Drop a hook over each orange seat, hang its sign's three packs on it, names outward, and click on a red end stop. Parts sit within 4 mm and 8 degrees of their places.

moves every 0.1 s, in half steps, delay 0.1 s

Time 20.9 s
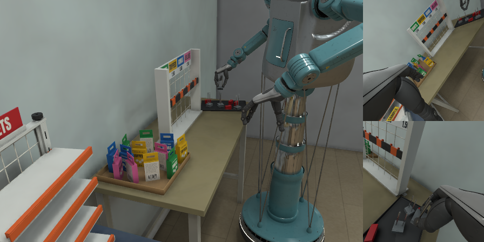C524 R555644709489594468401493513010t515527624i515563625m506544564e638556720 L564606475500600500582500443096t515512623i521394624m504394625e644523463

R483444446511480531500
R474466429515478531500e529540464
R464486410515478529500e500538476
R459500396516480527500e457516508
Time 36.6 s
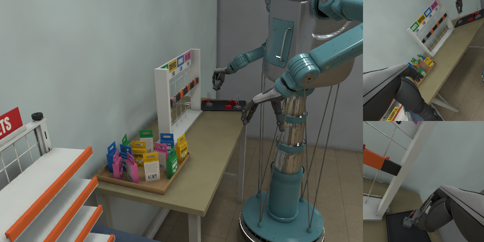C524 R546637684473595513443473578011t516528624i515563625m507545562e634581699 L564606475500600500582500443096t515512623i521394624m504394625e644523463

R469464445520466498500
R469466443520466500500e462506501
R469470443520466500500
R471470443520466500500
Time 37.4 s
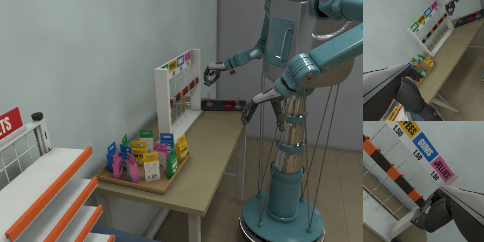C524 R533623661464589527415457530011t516528624i515563625m507545562e619584697 L564606475500600500582500443096t515512623i521394624m504394625e644523463

R475478442522468502500e463504491
R477480444522468502500
R477480444524468502500
R479482444524468502500
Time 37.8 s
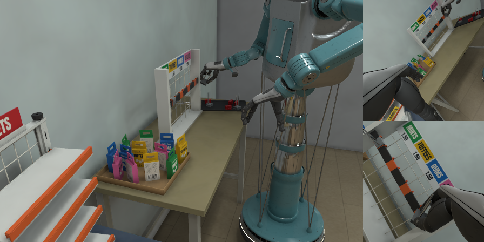C524 R527619649456584532412453502011t516528624i515563625m507545562e612586695 L564606475500600500582500443096t515512623i521394624m504394625e644523463

R481484444526470504500
R481486446526470504500
R481486446526470504500
R482486448526472504500
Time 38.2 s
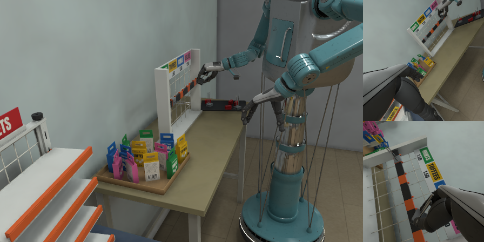C524 R523615637446576537416453473011t516528624i515563625m507545562e605587691 L564606475500600500582500443096t515512623i521394624m504394625e644523463

R482490448528472506500e463498487
R482490448528472506500
R484492452528474506500
R484494454528474506500
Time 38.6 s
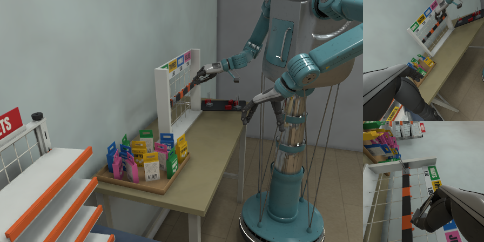C524 R518612626435565539426458448011t516528624i515563625m507545562e598587688 L564606475500600500582500443096t515512623i521394624m504394625e644523463

R484496456528474506500
R484498456527474508500
R481500460529474509500
R481502466529474509500
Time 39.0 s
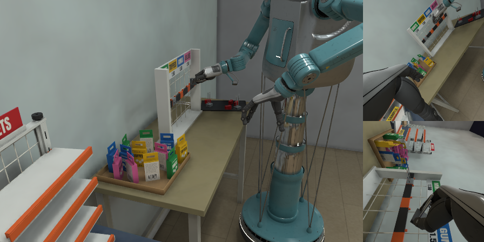C524 R514611617425553539440468427011t516528624i515563625m507545562e592586685 L564606475500600500582500443096t515512623i521394624m504394625e644523463

R479504470529476509500t499512497i502488496
R476508474529476509500
R472510479529476509500
R469514487532478507500
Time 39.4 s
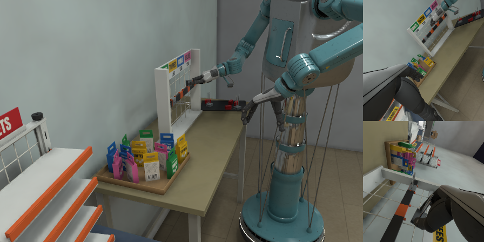C524 R509612610415540534456482412011t515528624i515563625m507545562e586584683 L564606475500600500582500443096t515512623i521394624m504394625e644523463

R470514495528482506500e468480503
R472512502522486504500
R480508504514490501500
R492504503
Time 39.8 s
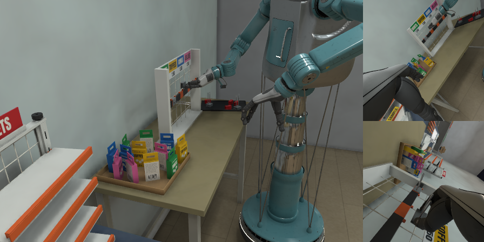C524 R503614609409530530468498405011t515528624i515563625m507545562e580581683 L564606475500600500582500443096t515512623i521394624m504394625e644523463

hold
hold
hold
R492510499498502498500
R486520499
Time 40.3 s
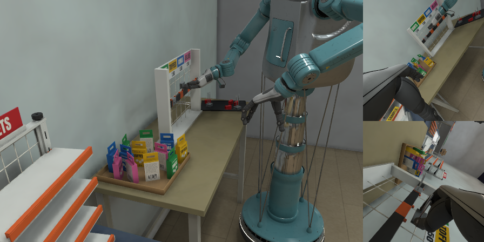C524 R502615610409530529469499405011t515528624i515563625m507545562e579580684 L564606475500600500582500443096t515512623i521394624m504394625e644523463

R490522499498502498500
R496520500
R500522500
R502524500
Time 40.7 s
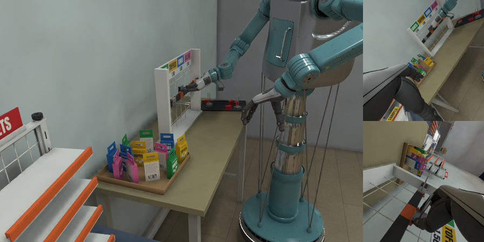C524 R500619610410531530468498405011t515528624i515563625m507545562e579581681 L564606475500600500582500443096t515512623i521394624m504394625e644523463

R500524500
R500522500
R500520500
R500516500
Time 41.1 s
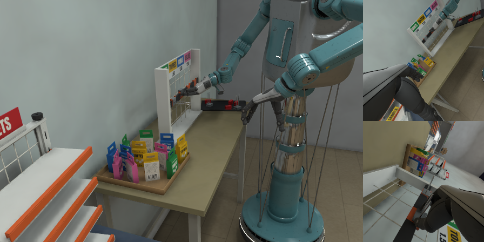C524 R500624609410531530468498405011t515528624i515563625m507545562e580582680 L564606475500600500582500443096t515512623i521394624m504394625e644523463

R500508500
hold
hold
Rt501509498i502491498
Rt500503499i500497499
